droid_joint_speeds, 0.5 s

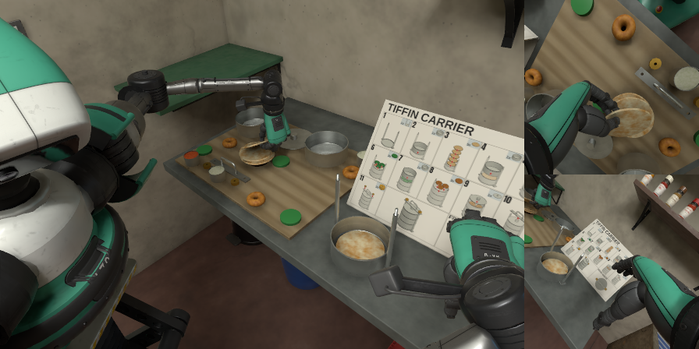R joints 84 7 -38 48 89 -75 -50, 652 38 278, 8 38 -92, 20 90 39, 96, tips 15 -12 123, 21 106 124, 4 106 125, -13 107 122, -28 104 102. L joints 106 104 -102 94 81 -90 -59, 273 635 102, -46 54 -71, -46 54 71, 2, tips 15 -37 124, 24 -53 125, 6 -55 125, -10 -40 59, -21 -40 54. Torso joints 234. Base. Camera 483 -313 706, -19 78 -60, 98 16 -10

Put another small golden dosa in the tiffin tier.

[0.00, 0.00, 0.00, -0.01, 0.00, 0.00, 0.00, 0.00, 0.000, 0.000, 0.000, 0.000, 0.000, 0.000, 0.000, 0.000, 0.000, 0.000, 0.000, 0.000, 0.000, 0.000, 0.000, 0.05, 0.04, 0.07, -0.02, -0.02, -0.11, -0.08, 1.00, 0.000, 0.000, 0.000, 0.000, 0.000, 0.000, 0.000, 0.000, 0.000, -0.001, -0.002, -0.005, -0.001, -0.002, -0.004, -0.001, 0.000, 0.000, 0.000]
